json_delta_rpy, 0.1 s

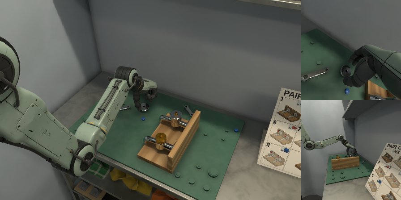R 642 149 57, -1 0 -100, 100 9 -1, 56, tips 19 19 149, 31 93 150, 8 94 150, -13 49 79. Base. Camera 7 -443 841, 56 49 -66, 64 -77 -3

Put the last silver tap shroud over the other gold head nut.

{"arm": {"position": {"x": 0.4, "y": 0.5, "z": -5.9}}}
